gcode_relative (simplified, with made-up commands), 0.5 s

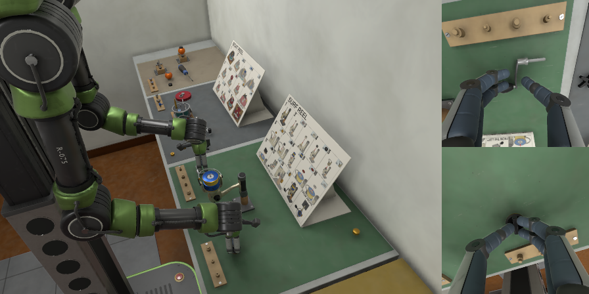R 368 -171 811, 0 0 -100, -34 -94 0, 4, tips 0 -10 145, 12 11 146, -12 12 146. L 373 207 836, -1 0 -100, 23 97 0, 20, tips 0 19 146, 12 -18 147, -12 -18 147. Base. Camera 217 -796 1725, 18 76 -62, 94 -31 -10

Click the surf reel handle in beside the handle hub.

T1 G91 G1 X0.2 Y-0.1 Z24.3 A0.0 B0.0 C0.0 S0.0
T2 G91 G1 X-0.6 Y-0.3 Z-27.2 A-0.2 B-0.6 C-0.1 S19.9
